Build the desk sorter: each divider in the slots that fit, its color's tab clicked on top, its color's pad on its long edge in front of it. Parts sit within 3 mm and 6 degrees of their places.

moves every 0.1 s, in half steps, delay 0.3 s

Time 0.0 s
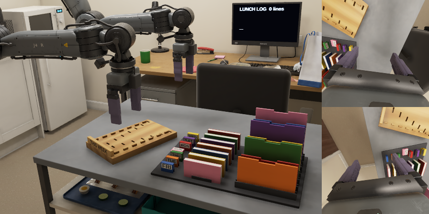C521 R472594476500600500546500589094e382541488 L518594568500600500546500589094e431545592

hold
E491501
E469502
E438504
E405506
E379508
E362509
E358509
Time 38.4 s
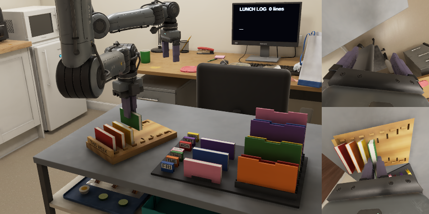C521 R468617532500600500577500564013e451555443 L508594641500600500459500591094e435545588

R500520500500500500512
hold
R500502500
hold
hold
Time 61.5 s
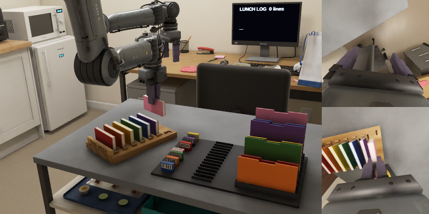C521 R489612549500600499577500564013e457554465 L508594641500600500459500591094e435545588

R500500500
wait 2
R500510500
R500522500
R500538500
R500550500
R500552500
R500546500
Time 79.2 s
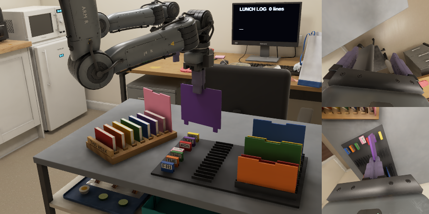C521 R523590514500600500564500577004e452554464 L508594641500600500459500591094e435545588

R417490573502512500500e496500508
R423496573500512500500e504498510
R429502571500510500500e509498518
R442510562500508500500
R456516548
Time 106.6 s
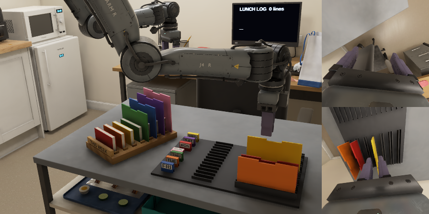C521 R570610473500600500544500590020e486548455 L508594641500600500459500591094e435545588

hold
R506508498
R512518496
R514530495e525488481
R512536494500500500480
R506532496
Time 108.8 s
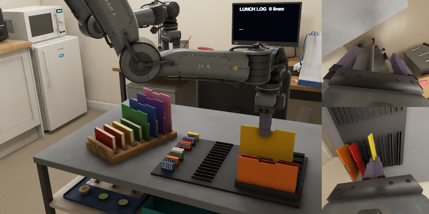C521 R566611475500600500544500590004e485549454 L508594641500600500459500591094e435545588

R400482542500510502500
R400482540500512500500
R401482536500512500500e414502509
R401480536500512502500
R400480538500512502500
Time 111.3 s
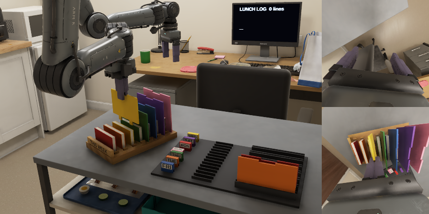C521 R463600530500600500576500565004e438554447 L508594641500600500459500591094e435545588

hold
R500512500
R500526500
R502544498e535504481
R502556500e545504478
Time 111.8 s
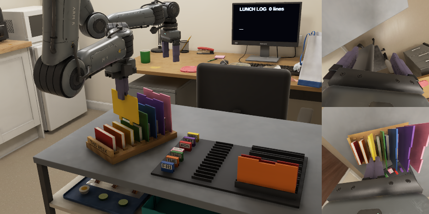C521 R463600530500600500577500564004e438554447 L508594641500600500459500591094e435545588

R502554498e539502481
R500542500
R500528500
R500518500
R500518500
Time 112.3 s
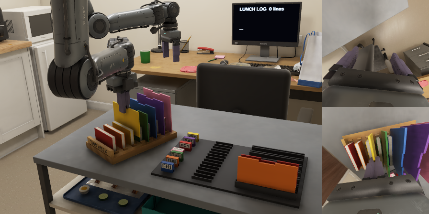C521 R464613530500600499577500564004e447555443 L508594641500600500459500591094e435545588

R500518500
R500514500
R500508500
hold
hold
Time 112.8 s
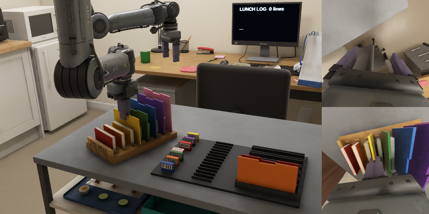C521 R464619530500600500577500564004e450555442 L508594641500600500459500591094e435545588

hold
R500500500500500500516
hold
hold
hold
hold
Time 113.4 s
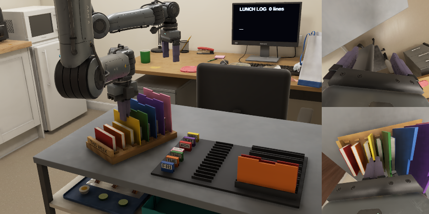C521 R464619530500600500577500564004e451555442 L508594641500600500459500591094e435545588

hold
hold
hold
R500488500
R500476498
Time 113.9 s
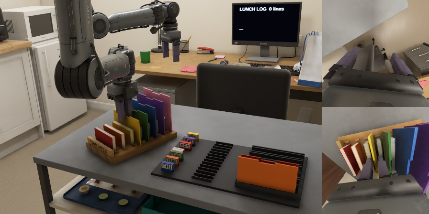C521 R463619530500600500577500564020e451555442 L508594641500600500459500591094e435545588

R504466494
R512460488500498500500
R527466469500496500500
R544478450500494500500
R561488432500492500500
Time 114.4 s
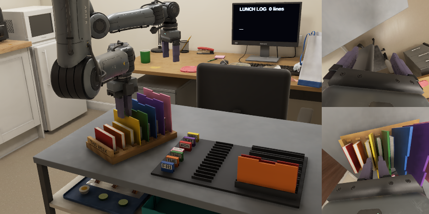C521 R464615529500600500577500564020e448555442 L508594641500600500459500591094e435545588

R571492425500490500500
R577496423500490500500
R579498425498490498500
R581498427498488498500
R583498429500488500500
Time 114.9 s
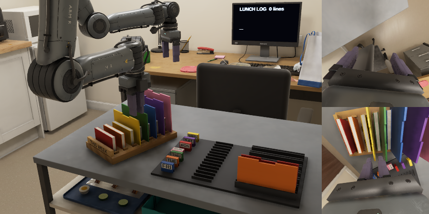C521 R477609515500600501572500569020e437552436 L508594641500600500459500591094e435545588

R583500433500490500500
R585500433498490500500
R589498433498488498500
R590498437500488498500
R588498437500490500500
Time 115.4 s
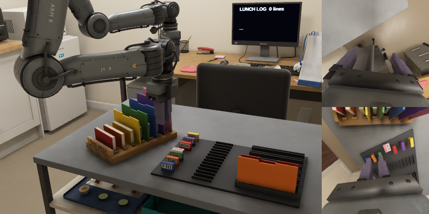C521 R499608495500600501565500576020e428551443 L508594641500600500459500591094e435545588

R588498437500490500500
R590498437500488498500
R591498435498488498500
R589500435498490500500
R587500433500490500500
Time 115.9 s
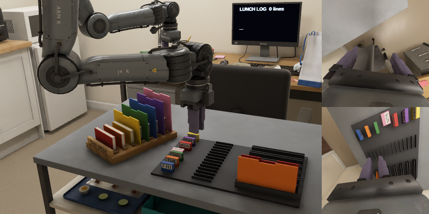C521 R523608477499600501557500583020e438554457 L508594641500600500459500591094e435545588

R583502435500490498500
R578506437498490498500
R564514446498494500500
R550518460500496500500
R529518477
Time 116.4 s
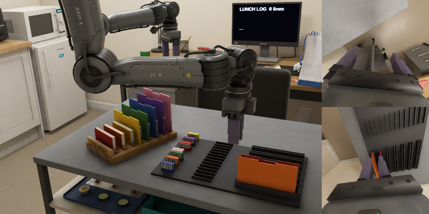C521 R547609459500600501548500588020e459555458 L508594641500600500459500591094e435545588

R512516488
R502512496
hold
hold
hold
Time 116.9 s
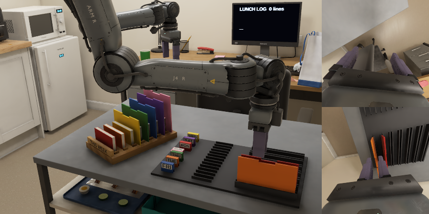C521 R558613449500600500544500590020e471553451 L508594641500600500459500591094e435545588

hold
R506508498
R512518496e519494481
R514528495
R512536492500500500480
R506532496
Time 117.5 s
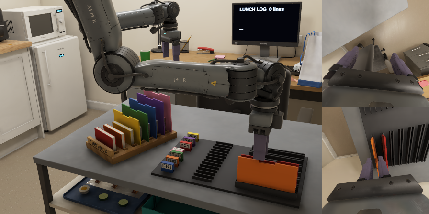C521 R559615449500600500544500590020e471553450 L508594641500600500459500591094e435545588

R502522498
R500510500
hold
hold
hold
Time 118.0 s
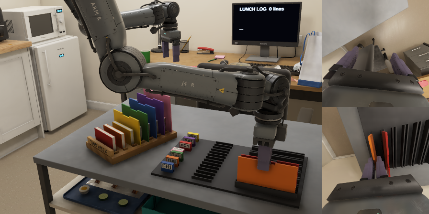C521 R561622448500600500544500590005e476552445 L508594641500600500459500591094e435545588

hold
R500488500
R500476502
R492468508
R479466515
R457472530500502500500
R436480546500506500500
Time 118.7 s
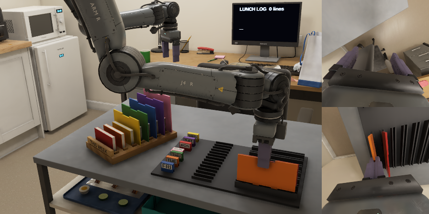C521 R561621448500600500544500590004e475552446 L508594641500600500459500591094e435545588

R420482557500508500500
R412482561500510500500
R408482559500512500500
R408482559500510502500
R408480559500510502500
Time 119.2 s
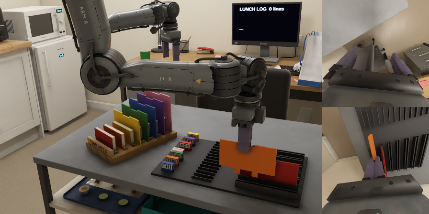C521 R548613457500600500547500588004e460555455 L508594641500600500459500591094e435545588

R408480559500512500500e418488501
R406480556500512500500e422486491
R406480556502510502500e427482479
R406480556502510502500e435480466
R406480556500512500500e448482452
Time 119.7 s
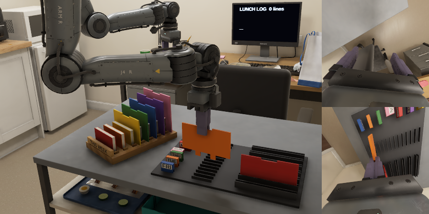C521 R522607474501600499557500582004e436553457 L508594641500600500459500591094e435545588

R408482559500512500500
R410484561500510500500
R411486565500510500500
R413488569502510502500
R415490573502510502500e529504475
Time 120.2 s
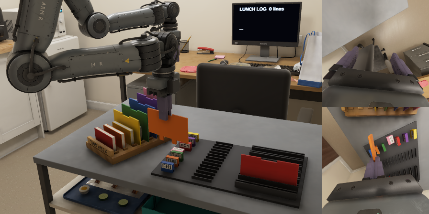C521 R496601489500600500565500576004e421549445 L508594641500600500459500591094e435545588

R417494575500512500500e540512490
R423500575500510500500e548516504
R429506573500508502500
R442512564500506500500
R456518550500504500500
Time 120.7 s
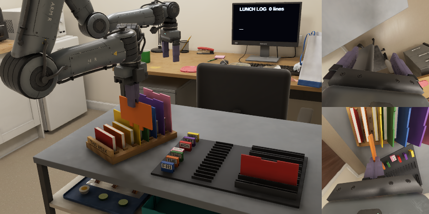C521 R474598507500600500572500569004e427549433 L508594641500600500459500591094e435545588

R475522529
R489520516
R500512504
R502504500
hold
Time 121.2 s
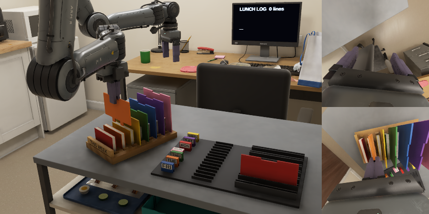C521 R457601524500600500576500565004e438553438 L508594641500600500459500591094e435545588

hold
hold
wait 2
R500512500e518502493
R500528500e533502485
R500546500e541502486
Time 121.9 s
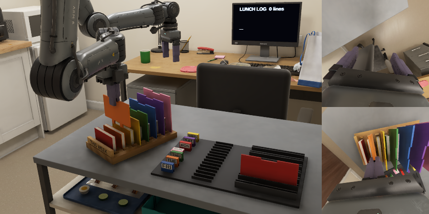C521 R457603524500600500576500565004e439553438 L508594641500600500459500591094e435545588

R500556500e538500489
R500552500e532500491
R500540500
R500528500
R502520500
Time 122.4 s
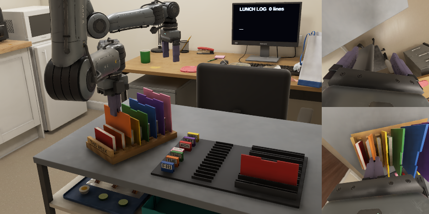C521 R457612524500600499576500565004e447553436 L508594641500600500459500591094e435545588

R500518500
R500518500
R500514500
R500508500
hold
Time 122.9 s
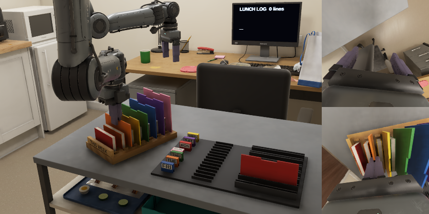C521 R457621524500600500576500565004e451554436 L508594641500600500459500591094e435545588

hold
R500502500500500500516
hold
hold
hold
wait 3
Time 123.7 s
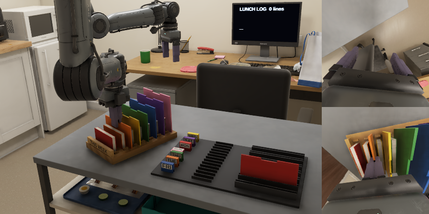C521 R457622524500600500576500565004e452554436 L508594641500600500459500591094e435545588

hold
hold
R500488500
R500474500
R504464496
